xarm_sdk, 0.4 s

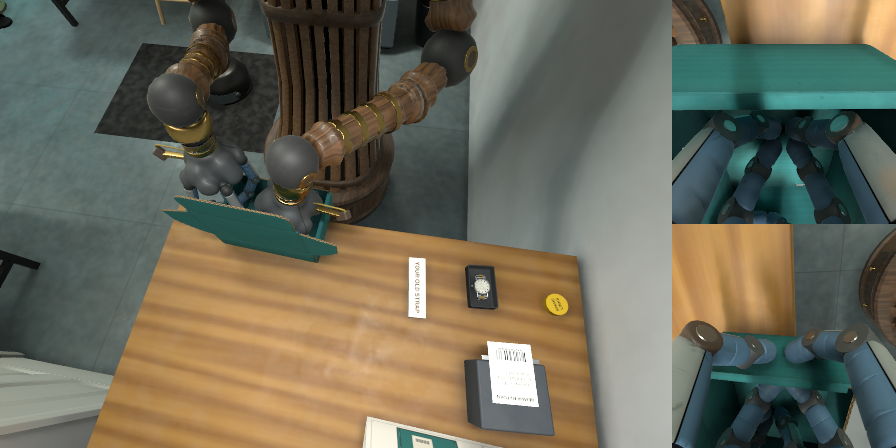R 588 -84 849, 14 4 -99, -67 74 -6, 22, tips 0 -24 171, 19 -4 170, -5 18 169, -17 5 170. L 617 49 823, 0 -20 -98, 74 66 -13, 12, tips 0 15 178, 16 -1 178, 0 -16 179, -17 0 179. Base. Camera 881 235 1531, -38 -10 -92, -17 98 -4
right.set_servo_cartesian([587.9, -83.8, 848.9, -176.3, 7.8, -137.6])
right.set_gripper_position(95)
right.move_thumb(0.0, -23.5, 170.9)
right.move_index(19.2, -4.0, 169.8)
right.move_middle(-5.1, 17.9, 169.1)
right.move_ring(-16.7, 5.4, 169.8)
left.set_servo_cartesian([616.7, 48.8, 822.8, -172.6, 8.6, 132.5])
left.set_gripper_position(54)
left.move_thumb(0.0, 15.5, 178.1)
left.move_index(16.1, -1.2, 178.4)
left.move_middle(0.0, -16.5, 178.9)
left.move_ring(-17.0, 0.2, 179.0)
base.move(0.0, 0.0, 0.0)

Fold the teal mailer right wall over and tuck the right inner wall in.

right.set_servo_cartesian([589.8, -87.3, 849.6, -176.2, 7.7, -137.8])
right.set_gripper_position(29)
right.move_thumb(0.0, -19.8, 168.7)
right.move_index(10.7, 0.4, 164.6)
right.move_middle(0.4, 9.5, 163.7)
right.move_ring(-5.7, 0.4, 162.8)
left.set_servo_cartesian([612.9, 46.5, 805.0, -171.6, 8.5, 132.5])
left.set_gripper_position(125)
left.move_thumb(0.0, 32.8, 185.8)
left.move_index(56.0, -0.2, 190.3)
left.move_middle(0.1, -17.2, 178.9)
left.move_ring(-17.1, 0.2, 179.0)
base.move(-0.1, 0.0, 0.0)
